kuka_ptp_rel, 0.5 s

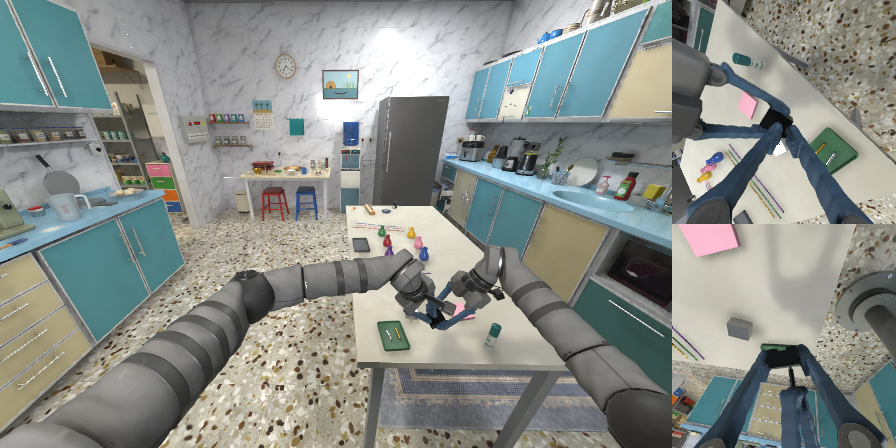R joints 64 22 -45 56 -142 112 51, 684 -158 910, 1 43 -90, -90 -39 -20, 39. L joints 79 10 -84 77 -133 71 93, 654 -122 942, 37 -41 -84, -57 61 -55, 6. Camera 110 23 1461, 88 22 -41, 24 -97 0

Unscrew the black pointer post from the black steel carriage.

R: GRIP(29.5)
L: PTP_REL {A1 -7.35, A2 -1.57, A3 11.18, A4 0.44, A5 -10.97, A6 8.58, A7 49.50}
L: GRIP(0.0)
